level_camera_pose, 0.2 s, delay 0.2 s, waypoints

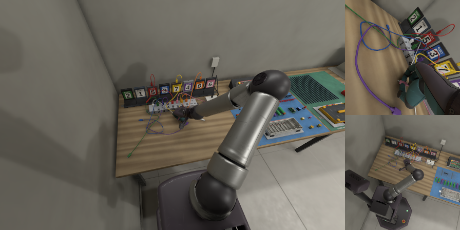R 44 757 548, 5 98 18, -77 -8 64, 0, tips 18 38 105, 19 56 108, 6 44 64, -10 41 57, -21 40 52. Base. Camera 760, 0 79 61, 100 0 0
R511689387505598518423492564000t500500500i500500500m500500500r500500500l500500500 B500500500

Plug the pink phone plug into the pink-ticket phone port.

R510687380500600508419495559000t501509495i501490494m500501499r499501499l500501499 B499500500
